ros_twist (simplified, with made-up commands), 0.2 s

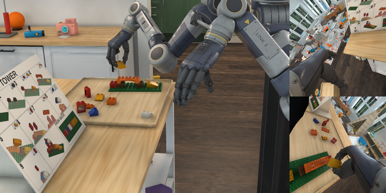R 436 -425 108, 1 -2 -100, 95 32 0, 25, tips 15 27 124, 24 67 125, 7 68 125, -10 42 56, -22 42 51. L 368 344 232, 1 0 -100, -91 -42 -1, 96, tips 15 12 123, 21 -106 124, 4 -106 125, -13 -107 122, -28 -104 102. Base. Camera 714 1312 617, -20 -91 -36, -97 23 -4

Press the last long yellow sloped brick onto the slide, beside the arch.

right_twist: {linear: {x: -0.033, y: 0.051, z: -0.011}, angular: {x: 0.08, y: 0.05, z: 0.35}}
right_gripper: {position: 0.011}
right_thumb: {thumb_x: 0.000, thumb_y: 0.000, thumb_z: 0.000}
right_index: {index_x: 0.000, index_y: 0.000, index_z: 0.000}
right_middle: {middle_x: 0.000, middle_y: 0.000, middle_z: 0.000}
right_ring: {ring_x: 0.000, ring_y: 0.000, ring_z: 0.000}
right_little: {little_x: 0.000, little_y: 0.000, little_z: 0.000}
left_twist: {linear: {x: 0.000, y: -0.002, z: 0.001}, angular: {x: 0.00, y: 0.00, z: 0.00}}
left_gripper: {position: 0.096}
left_thumb: {thumb_x: 0.000, thumb_y: 0.000, thumb_z: 0.000}
left_index: {index_x: 0.000, index_y: 0.000, index_z: 0.000}
left_middle: {middle_x: 0.000, middle_y: 0.000, middle_z: 0.000}
left_ring: {ring_x: 0.000, ring_y: 0.000, ring_z: 0.000}
left_little: {little_x: 0.000, little_y: 0.000, little_z: 0.000}
cmd_vel: {linear: {x: 0.000, y: 0.000}, angular: {z: 0.00}}
